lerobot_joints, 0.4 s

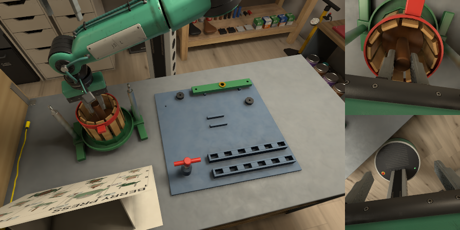R joints 93 42 -80 132 -80 98 -89, 402 -136 330, 0 0 -100, 0 -100 0, 110. L joints 95 20 -110 85 97 -72 -79, 634 66 174, -1 0 -100, 62 -79 -1, 27. Torso joints 759. Base. Camera 922 426 684, -53 -18 -83, -30 95 -2
{"right_j1.pos": 93.0, "right_j2.pos": 41.8, "right_j3.pos": -79.9, "right_j4.pos": 131.6, "right_j5.pos": -80.4, "right_j6.pos": 97.6, "right_j7.pos": -89.4, "right_grip.pos": 100, "left_j1.pos": 95.0, "left_j2.pos": 20.3, "left_j3.pos": -110.1, "left_j4.pos": 84.7, "left_j5.pos": 97.2, "left_j6.pos": -72.3, "left_j7.pos": -79.4, "left_grip.pos": 24, "t1.pos": 758.8, "forward.pos": 0.0, "left.pos": 0.0, "turn_left.pos": 0.0}

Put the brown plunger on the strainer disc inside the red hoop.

{"right_j1.pos": 93.0, "right_j2.pos": 41.8, "right_j3.pos": -79.9, "right_j4.pos": 131.6, "right_j5.pos": -80.4, "right_j6.pos": 97.6, "right_j7.pos": -89.4, "right_grip.pos": 100, "left_j1.pos": 95.0, "left_j2.pos": 20.3, "left_j3.pos": -110.1, "left_j4.pos": 84.8, "left_j5.pos": 97.2, "left_j6.pos": -72.4, "left_j7.pos": -79.3, "left_grip.pos": 38, "t1.pos": 758.8, "forward.pos": 0.1, "left.pos": -0.1, "turn_left.pos": 0.0}
